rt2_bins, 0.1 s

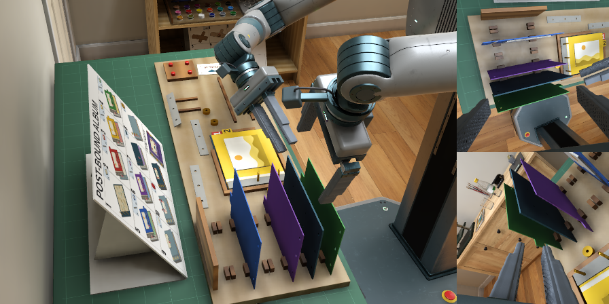R 529 101 145, -20 88 -44, 47 -31 -83, 26. L 585 327 304, -3 -36 -93, -8 -93 36, 128. Base. Camera 959 926 924, -25 -71 -66, -95 31 3

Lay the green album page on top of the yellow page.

0 126 132 130 131 102 132 203 128 128 128 128 128 128 0 128 128 128
